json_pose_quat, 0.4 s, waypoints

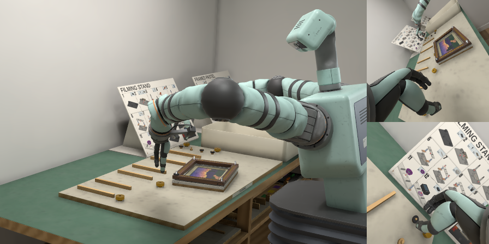R 733 -299 64, 0 1 -100, 100 1 0, 29, tips 13 19 104, 18 60 105, 3 60 106. L 455 291 132, 0 0 -100, -65 76 0, 42, tips 13 -12 104, 18 -66 105, 3 -67 105. Base. Camera -304 1499 560, 49 -85 -20, -86 -50 4
{"right": {"position": [0.733, -0.299, 0.064], "rotation": [0.004, -0.703, -0.711, -0.001], "gripper": 0.029, "thumb": [0.013, 0.019, 0.104], "index": [0.018, 0.060, 0.105], "middle": [0.003, 0.060, 0.106]}, "left": {"position": [0.455, 0.291, 0.132], "rotation": [0.001, 0.344, -0.939, -0.002], "gripper": 0.042, "thumb": [0.013, -0.012, 0.104], "index": [0.018, -0.066, 0.105], "middle": [0.003, -0.067, 0.105]}, "base": [0.000, 0.000, 0.000]}

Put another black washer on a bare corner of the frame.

{"right": {"position": [0.733, -0.298, 0.029], "rotation": [0.001, -0.706, -0.708, -0.002], "gripper": 0.028, "middle": [0.003, 0.061, 0.106]}, "left": {"thumb": [0.013, -0.013, 0.104]}}
